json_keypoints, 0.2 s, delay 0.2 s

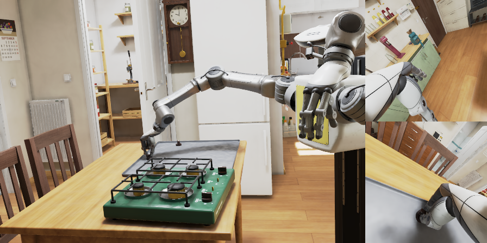R 698 -592 31, 0 0 -100, 73 -68 0, 0, tips 17 41 134, 17 63 135, 7 48 77, -11 44 69. L 472 569 352, 0 -1 -100, -85 -53 0, 104, tips 9 10 133, 25 -112 135, 6 -113 135, -11 -113 131. Base. Camera 960 1299 539, -23 -96 -18, -97 25 -8
{"right": {"points": [698.0, -591.7, 151.0, 690.2, -584.9, 31.0, 704.9, -598.6, 31.0], "thumb": [17.0, 40.6, 133.6], "index": [17.0, 62.8, 135.2], "middle": [7.1, 47.6, 77.1], "ring": [-10.6, 43.5, 68.6]}, "left": {"points": [472.3, 569.6, 472.3, 419.5, 536.5, 352.6, 524.7, 601.6, 352.1], "thumb": [8.8, 9.9, 133.1], "index": [24.9, -112.5, 134.8], "middle": [6.5, -112.6, 135.3], "ring": [-11.4, -113.2, 131.3]}, "base": [0.0, 0.0, 0.000]}

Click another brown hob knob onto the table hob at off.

{"right": {"points": [698.4, -591.7, 162.1, 690.5, -584.9, 42.1, 705.4, -598.7, 42.1], "thumb": [19.8, 65.8, 122.4], "index": [22.0, 36.4, 123.3], "middle": [7.1, 47.6, 73.2], "ring": [-10.6, 44.1, 63.8]}, "left": {"points": [472.2, 569.5, 472.5, 419.3, 536.3, 352.8, 524.5, 601.4, 352.2]}, "base": [0.0, 0.1, 0.000]}
